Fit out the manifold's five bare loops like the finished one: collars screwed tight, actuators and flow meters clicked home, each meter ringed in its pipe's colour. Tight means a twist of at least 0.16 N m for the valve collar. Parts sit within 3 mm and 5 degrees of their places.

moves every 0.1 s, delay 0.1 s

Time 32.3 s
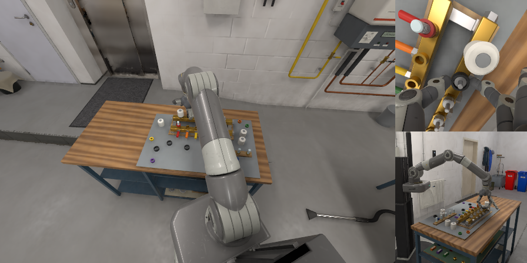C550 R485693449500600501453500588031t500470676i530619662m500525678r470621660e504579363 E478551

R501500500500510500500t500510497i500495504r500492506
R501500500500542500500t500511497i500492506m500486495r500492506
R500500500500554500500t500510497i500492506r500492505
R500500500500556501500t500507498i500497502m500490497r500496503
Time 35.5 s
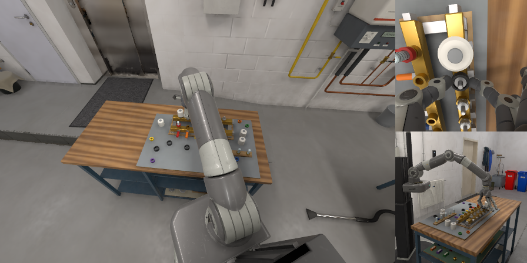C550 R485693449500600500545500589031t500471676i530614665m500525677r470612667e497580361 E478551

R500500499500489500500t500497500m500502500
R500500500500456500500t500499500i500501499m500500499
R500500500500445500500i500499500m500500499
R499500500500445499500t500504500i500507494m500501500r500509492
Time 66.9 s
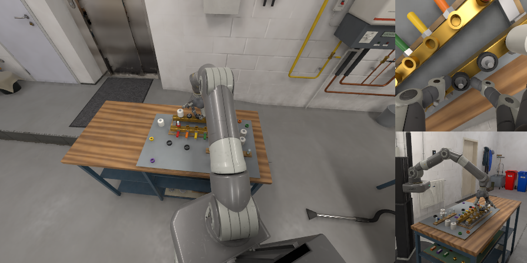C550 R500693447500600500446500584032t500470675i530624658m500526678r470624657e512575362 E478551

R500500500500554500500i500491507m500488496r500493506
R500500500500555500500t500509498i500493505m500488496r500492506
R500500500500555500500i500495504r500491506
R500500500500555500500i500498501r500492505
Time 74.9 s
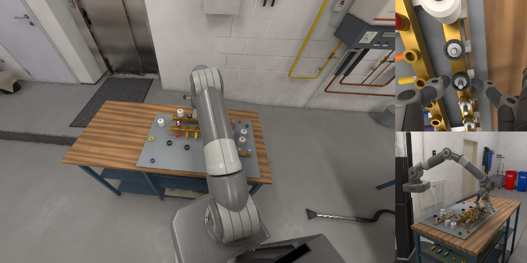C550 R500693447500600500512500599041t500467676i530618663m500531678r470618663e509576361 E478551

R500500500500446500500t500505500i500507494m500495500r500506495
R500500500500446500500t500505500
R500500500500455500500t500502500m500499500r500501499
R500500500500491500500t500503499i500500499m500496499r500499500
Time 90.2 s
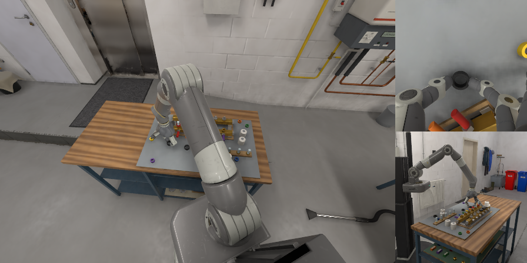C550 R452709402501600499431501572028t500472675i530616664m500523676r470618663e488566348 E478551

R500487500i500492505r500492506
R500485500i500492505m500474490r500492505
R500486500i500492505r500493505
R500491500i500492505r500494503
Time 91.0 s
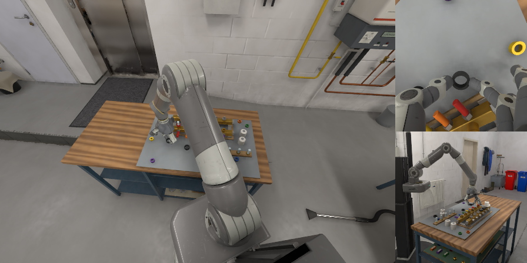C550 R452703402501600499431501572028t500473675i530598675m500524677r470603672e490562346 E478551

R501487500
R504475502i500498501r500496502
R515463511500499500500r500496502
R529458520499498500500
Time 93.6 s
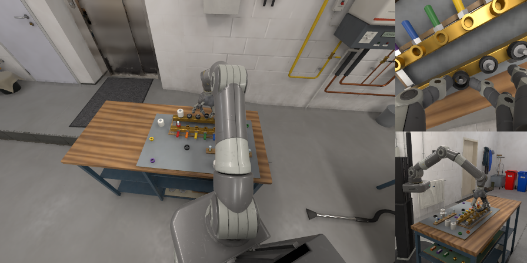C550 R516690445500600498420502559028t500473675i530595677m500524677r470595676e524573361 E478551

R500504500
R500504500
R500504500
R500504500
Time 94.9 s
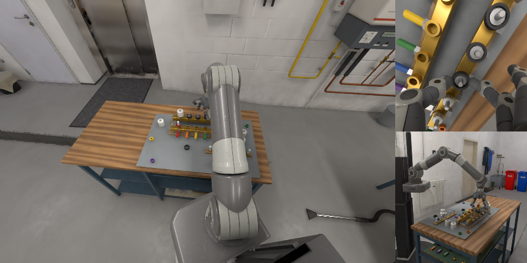C550 R516692445499600499490501600029t500472675i530595677m500524677r470595676e516573361 E478551

R499501500500555499500
R499500500500555500500t500508498m500488497
R499501500500555500500t500504499m500495499
R499501500500555499500t500499500m500500499
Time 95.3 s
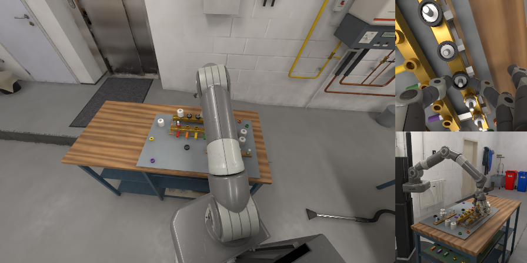C550 R516692445499600500568501573029t500472675i530595677m500524677r470595676e508573360 E478551

R498500500500525499500t500498500m500501500
R499501501500479499500t500497500m500502500
R500501500500452500500t500497500m500501500
R500500500500444500500
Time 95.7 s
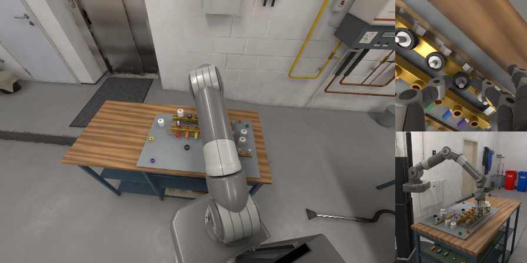C550 R516693445500600500575500566035t500470675i530595677m500527677r470595676e509573360 E478551

R500500500500443500500m500501500
R500500500500444500500t500501500i500515492r500515492
R500500500500444500500t500501500i500519489r500519489
R500501500500444500500t500500501i500526483m500501501r500526483
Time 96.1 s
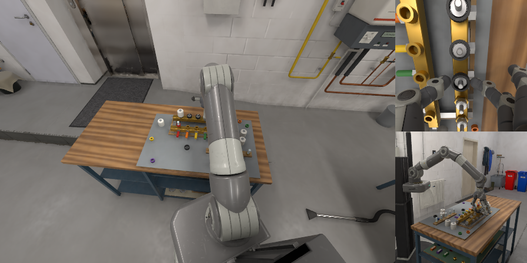C550 R515693445500600500497500600036t500468675i530603673m500528677r470603673e517572361 E478551

R500501500500445500500t500504501i500518486m500497501r500518486
R500500500500446500500t500499500m500500501
Rt500503499i500502498m500495499r500502498
R500500500500513500500t500507498i500499500m500490497r500499500
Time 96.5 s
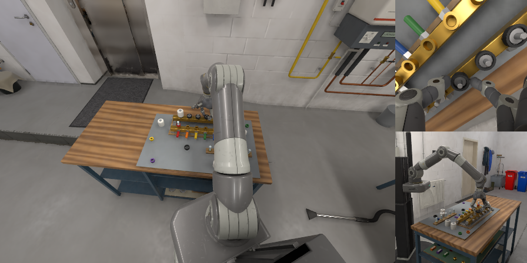C550 R515693445500600500426499567035t500469676i530620661m500527678r470620661e523572361 E478551

R500501500500543500500t500510497i500496503m500486495r500496503
R500500500500553500500i500494505m500488496r500494505
R500500500500555500500t500510497i500495503m500487496r500495503
R500500500500555500500i500497502r500497502
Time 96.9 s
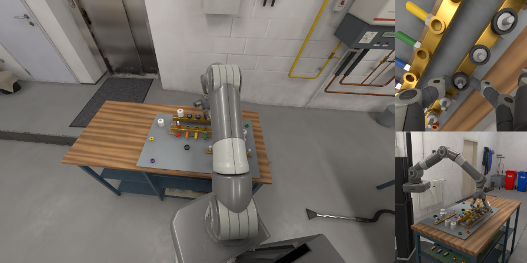C550 R516693445500600500480500598030t500471675i530612667m500524677r470612667e516572361 E478551

R500500500500555500500t500510498i500497502r500497502
R500500500500555500500i500493504r500493504
R499500500500555500500t500506499i500496502m500492498r500496502
R499500500500555500500t500501499i500501499m500498499r500501499
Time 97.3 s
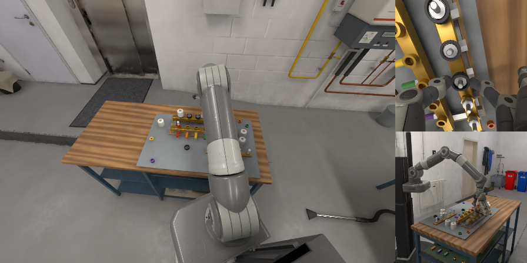C550 R516693445500600500560500580030t500471676i530606671m500525677r470606671e508574361 E478551

R499500500500544500500t500498500i500505497m500501500r500505497
R499500500500502500500t500497500m500502500
R500500500500462500500t500496500m500502500
R501500500500446500500t500498500
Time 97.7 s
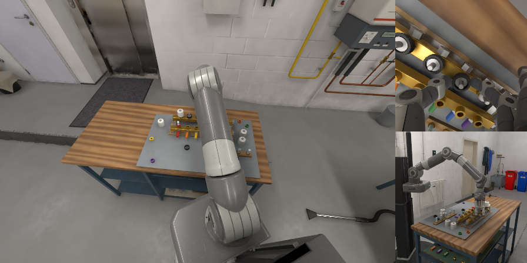C550 R516693445500600500581500558035t500469675i530610669m500528678r470610669e508574360 E478551

R501500500500443500500i500501499m500502500r500501499
R500499500500443500500t500499500i500508494m500502500r500508494
R500499500500444500500t500501500i500511492m500501500r500511492
R500500500500446500500i500511492r500511492
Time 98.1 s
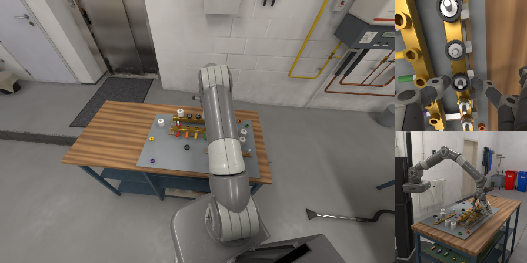C550 R516693445500600500508500600039t500467676i530614665m500530678r470614665e516572361 E478551

R500500500500447500500t500503500i500508493m500496500r500508493
R500500500500447500500t500504500
R500500499500452500500t500499500m500496500
R500500500500487500500t500502499i500502498m500498499r500503498
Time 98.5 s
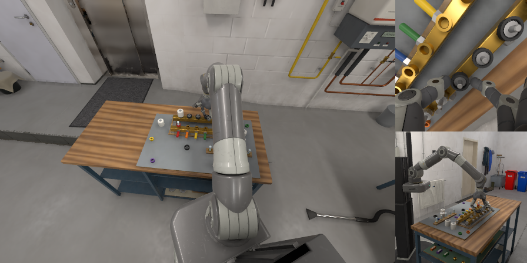C550 R515693445500600501432500574034t500469676i530622660m500527678r470622660e523572361 E478551

R500500501500528500500t500505499i500500499m500494498r500500499
R499500500499549500500t500510498i500496503m500487496r500495504
R499500499500554500500i500494505m500487496r500492506
R499500500500555500500t500510498i500494504r500492506
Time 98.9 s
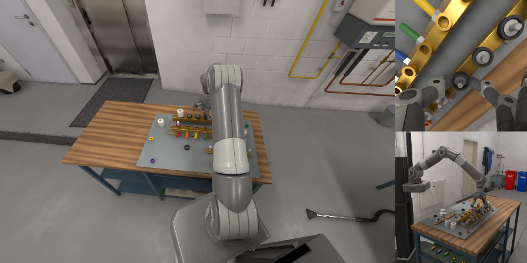C550 R516693445500600500468500595030t500471675i530615665m500524677r470620661e517572361 E478551

R499500500500555501500i500496503r500492506
R499500500500555500500i500496502r500492505
R499500500500555500500t500508498i500495503r500492505
R499500500501555500500t500504499i500499501m500494499r500499501
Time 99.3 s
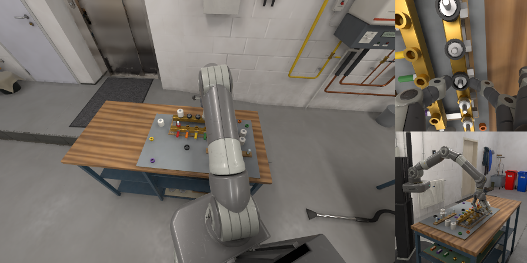C550 R516693445500600500550500587029t500472676i530609669m500524677r470609669e510574361 E478551

R499500500501555500500t500499500i500503498m500499500r500505497
R499500500500529500500t500498500m500501500
R499501501500484500500t500497500m500502500
R500501501500453500500t500496500m500502499
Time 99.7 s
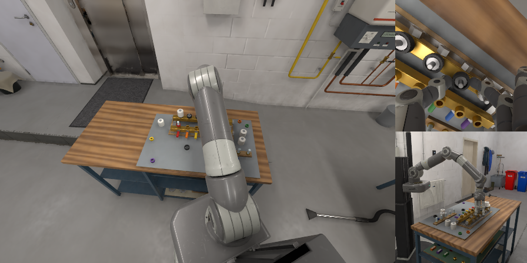C550 R516693445500600500587500549033t500470676i530607671m500527678r470612667e507574360 E478551

R500499500500444500500t500497500i500504497
R500499500500443500500i500504497m500502500r500501499
R499499500500444500500i500513491m500503501r500507495
R500500500500445500500t500503499i500519485m500499500r500511491
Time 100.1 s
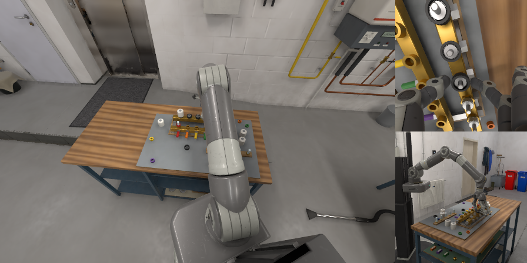C550 R516693445500600500521500598038t500467676i530606672m500529677r470613666e515573361 E478551

R500500500500446500500t500506499i500514489m500493499r500505496
R500500499500446500500t500505500i500511491m500496500r500506495
R500500500500447500500t500499501m500501501
R501500501500464499500t500502500i500505495m500498500r500501499
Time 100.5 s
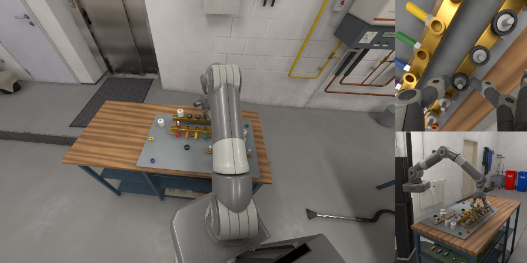C550 R515693445500600500441499581032t500470676i530620661m500526677r470623658e522572361 E478551

R501500500500504500500t500506498i500499501m500492497r500494505
R499500500500538500500t500509497i500493505m500487496r500493506
R499500500500552500500i500492506r500492506
R500500500500555500500t500509498i500492506m500488497r500492506
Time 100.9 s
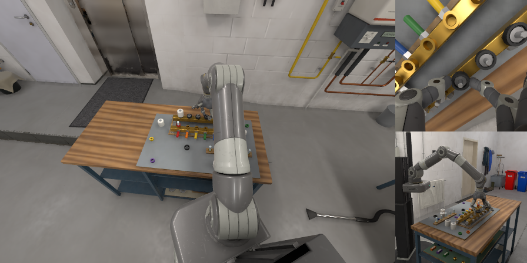C550 R516693445500600500456500590030t500471675i530617664m500524677r470618662e519572361 E478551

R500500500500555501500i500492505r500492506
R499500500500555500500t500510498i500492505r500492505
R499500500500555500500i500492505r500492505
R499500500500555500500t500507498m500491497r500495503
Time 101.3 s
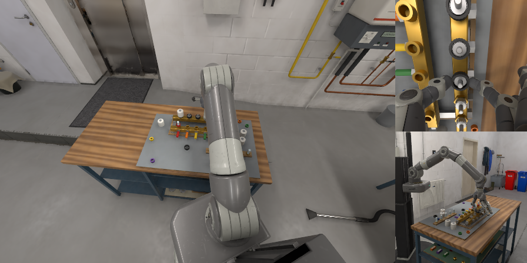C550 R516693445500600500538500592029t500471676i530607670m500524677r470608670e511573361 E478551

R499500500500555500500t500502499i500501499m500497499r500502499
R499500500500549500500t500499500i500505497m500501500r500505497
R499500500501512500500t500497500m500502500r500505497
R500500500500468500500t500496500m500502500
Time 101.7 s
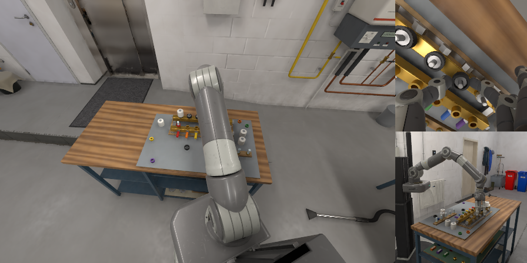C550 R516693445500600500590500543032t500471676i530607670m500526677r470609669e506574360 E478551

R500500500500447500500m500502500
R500500501500443500500
R500500500500444500500i500505496m500503500r500505496
R500499500500444500500i500516488m500501500r500514489
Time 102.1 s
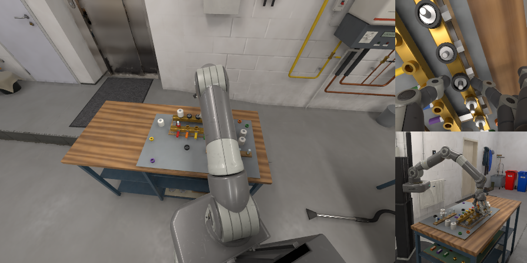C550 R516693446500600500533500594038t500467676i530609669m500528678r470611668e514573361 E478551

R500499500500445500500t500501500i500514489
R500500500500447500500t500502500i500509492m500498500
R500500499500447500500t500505500m500496500
R500500499500448500500
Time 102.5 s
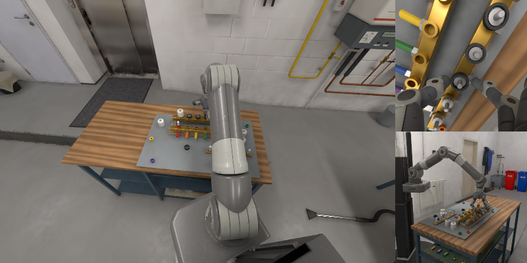C550 R515693445500600500452500588037t500468676i530621660m500529678r470624658e521572361 E478551

R500500500500463500500t500500501m500501500
R500500501500485500500t500502499i500504497m500497499r500499501
Rt500506498i500501499m500492498r500496504
Rt500509497i500496503m500487496r500493506
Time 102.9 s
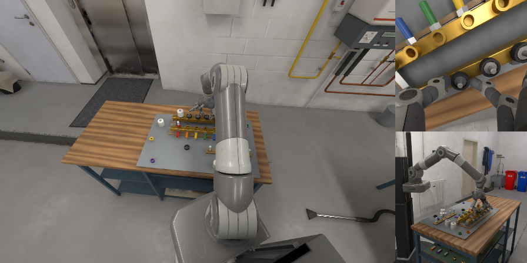C550 R516693445500600500419500558033t500470676i530621660m500526677r470624658e524573361 E478551

Ri500492506r500491508
R500500500500516500500t500510497i500492506m500488496r500491507
R500500500500537500500i500492506m500488497r500493505
R500500500500549500500i500492505r500495504
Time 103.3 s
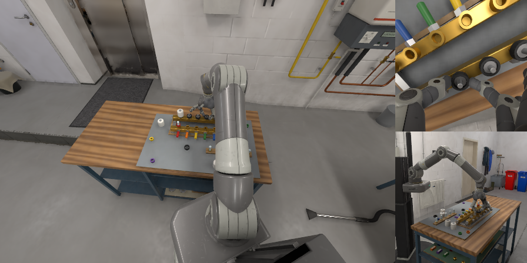C550 R516693445500600500431500572029t500471675i530613666m500524677r470613667e522572361 E478551

R500500500500553500500i500492505r500496503
R500500500500554500500i500492505
R499500500500555500500i500492504
R499500500500555500500
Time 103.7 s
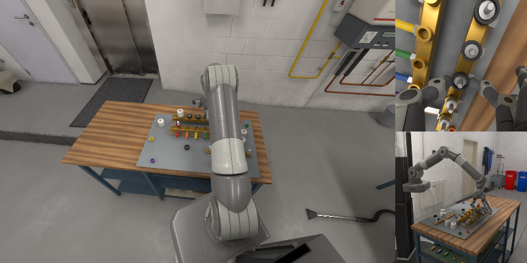C550 R516693446500600500506500600029t500471675i530604672m500523677r470608670e514573361 E478551

R499500500500555500500
R499500500500554500500t500505499m500493498
R499500500500554501500t500501500i500502499m500499500
R499500500500537501500t500499500m500501500
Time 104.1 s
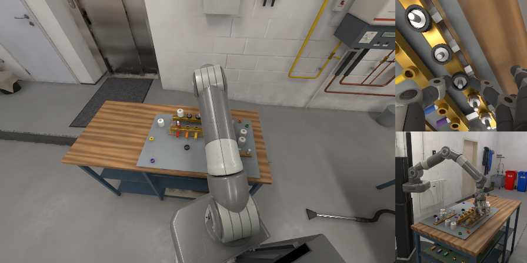C550 R516693445500600500578500562030t500471675i530599674m500524677r470608670e506574360 E478551

R499500500500494500500t500497500i500502499m500502500
R499500500500457499500t500496500m500503500
R500500500500444500500t500497500
R500500500500444500500t500499500
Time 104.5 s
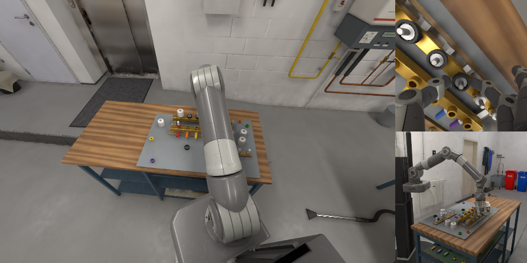C550 R516693445500600500564499577037t500468676i530601673m500528678r470608670e510573360 E478551

R501499500500444500500i500510494m500502500r500507495
R500499500500444500500t500501500i500524484r500516487
R500500500500446500500i500519487
R500501499500447499500t500505500i500512490m500496500r500510491
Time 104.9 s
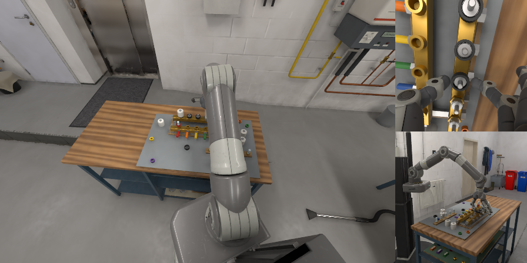C550 R516693446500600501483499599039t500467676i530618663m500530678r470617664e518572361 E478551

R500500499500447499500i500504496
R500500500499457500500t500505500
R500500501499495500500t500501500i500504496r500505496
R500500501500533500500t500504498i500502498m500494498r500502498
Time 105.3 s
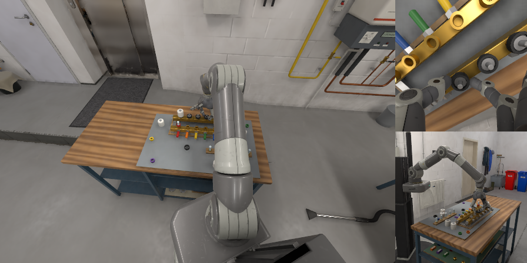C550 R516693445500600500426500567033t500470676i530620661m500526678r470620661e522573361 E478551

R499500500500551500500t500508497i500498502m500488496r500498502
R499500500500555500500t500509497i500495504r500493505
R500500500500555500500t500510498i500493505m500488497r500493506
R500499500501555500500i500493505r500493505
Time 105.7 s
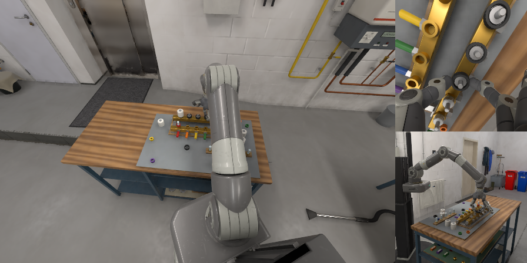C550 R516693445500600500492500600029t500471675i530615665m500524677r470615665e515573361 E478551

R499499500501555500500i500494504r500492505
R499500500500555500500t500508498i500495503m500490497
R499500500500555500500t500503499i500499500m500495499r500501500
R499500500500553500500t500499500i500504498m500500499r500506497
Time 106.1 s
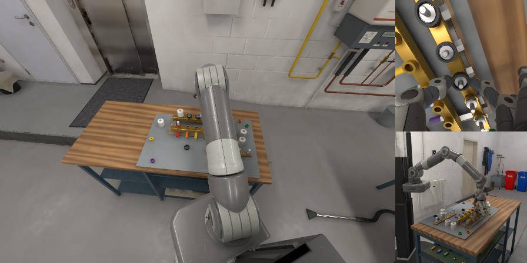C550 R516693445500600500570500571029t500472676i530608670m500525677r470607670e507574360 E478551

R499500500500521500500t500498500m500501500
R500500501500475500500t500496500m500502500
R501500501500449500500t500496500m500502500
R500500500500443500500
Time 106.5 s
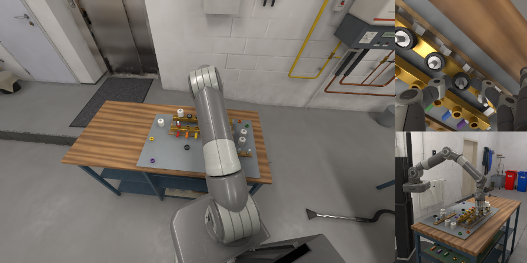C550 R516693445500600500573500568035t500469676i530612667m500527678r470611668e509574361 E478551

R499500500500444500500i500504497m500503500r500505496
R500499500500444500500t500501500i500508494m500501500r500509493
R501499500500445500500i500508493
R500500500500446500500t500501500i500509492r500512490
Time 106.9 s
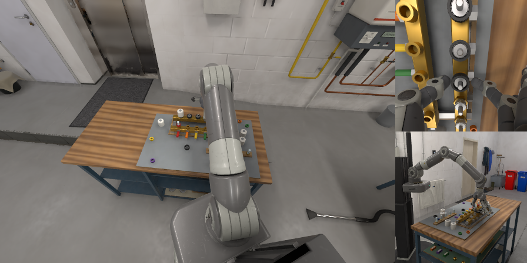C550 R516693446500600500495500600039t500468676i530617663m500530678r470614666e517572361 E478551

R499501499500447500500t500505500m500496500
R500500499500447500500t500501500
Rt500499500m500496500
R501500501500513500500t500503499i500500501m500498499
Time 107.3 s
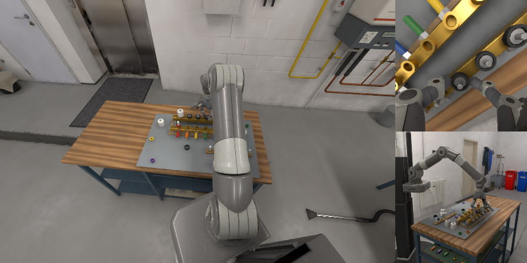C550 R516693445500600501426499567034t500469676i530624657m500527678r470621660e523572361 E478551

R500501501499543500500t500507498i500495505m500493498r500499500
R499500500499553500500t500510497i500493506m500488496r500495504
R500500500500555500500i500490508r500493506
R500499500501555500500t500510498i500491507m500488497r500494504
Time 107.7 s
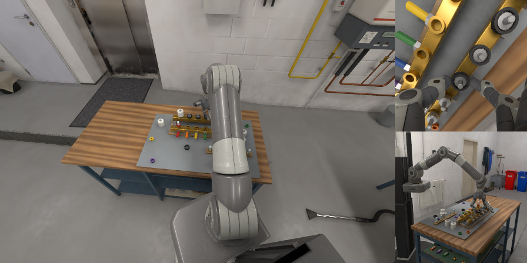C550 R516693445500600500480500598030t500471675i530618663m500524677r470616665e516573361 E478551

R499499500500555500500i500494504r500495503
R499499500500555500500r500495503
R499500500500555500500t500506498m500492497
R499500500500555500500t500501499i500504497m500498499r500501499e486502498
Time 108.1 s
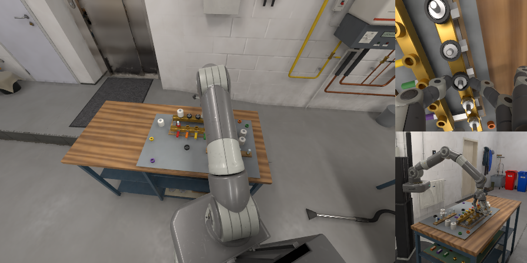C550 R516693445500600500561500580029t500472676i530605672m500524677r470609669e508574361 E478551

R499500500501544500500t500498500i500506496m500501500r500503498
R499500500501503500500t500497500m500502500
R500500500500462500500t500496500m500502500
R501500500499445500500t500497500m500502500
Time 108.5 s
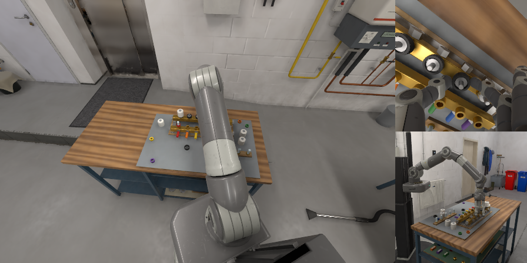C550 R516693445500600501582499558035t500470676i530607671m500528678r470611668e509574360 E478551

R501500500500443500500
R500499500500444500500t500499500i500508494m500502500r500506496
R499499500500444500500t500501500i500510492m500501500r500509493
R500500500500446500500i500508494r500509493
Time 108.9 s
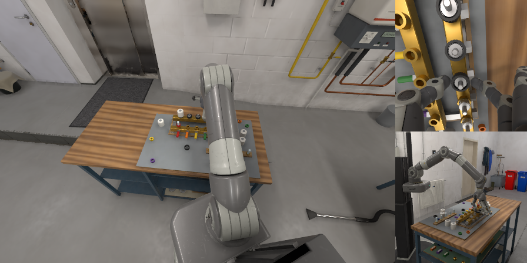C550 R516693445500600500508500600039t500467676i530610669m500529678r470616665e517573361 E478551

R500500500500447500500t500504500i500514488m500497500r500507494
R500500500500447500500t500504500i500513489m500496500
R500500500500452499500t500499500m500496500
R500500500500487500500t500501500i500507494m500498500r500501499
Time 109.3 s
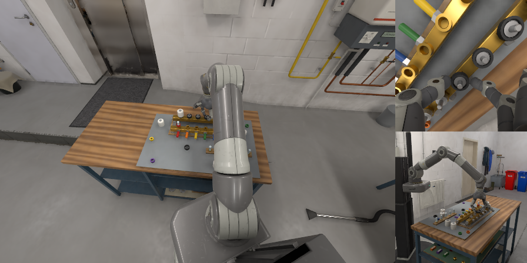C550 R516693445500600500433500574034t500469676i530619662m500527678r470624658e524573361 E478551

R500500500500528500500t500505498i500503498m500494498r500498502
R500500500500549500500t500509497i500497502m500489496r500493506
R500500500500554500500t500509497i500492506m500489496r500492507
R500500500500555500500t500510498i500492506m500488497r500492507
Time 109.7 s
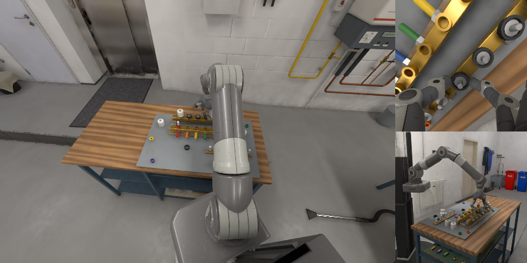C550 R516693445500600500468500595030t500471675i530619662m500524677r470620661e518573361 E478551

R500499500500555500500t500509498i500492506r500492506
R500499500500555500500i500492505r500493505
R500500500500554500500i500493505m500489496r500494504
R499500500500554500500t500504499i500499501m500494498r500499500
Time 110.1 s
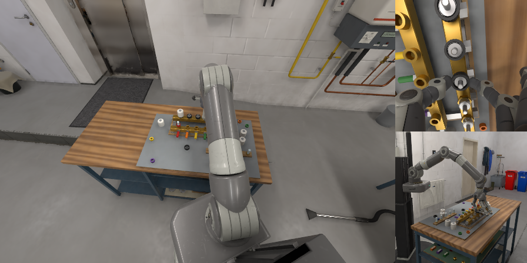C550 R516693445500600500550500586029t500472675i530609669m500524677r470611668e510574361 E478551

R499500500501555500500t500499500i500505497m500501500r500504497
R499500500501529500500t500498500m500501500
R499500500500483500500t500497500m500502500
R500500500500453500500t500496500m500502500
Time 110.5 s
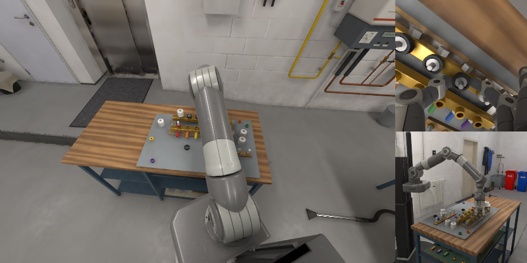C550 R516693445500600500587499549033t500470675i530612667m500527678r470613666e507574360 E478551

R501500500500444500500t500498500
R500500499500443500500i500502498m500502500r500502499
R500499500500444500500t500499500i500507494m500503500r500506495
R500499500499445500500t500501500i500511491m500501500r500510492
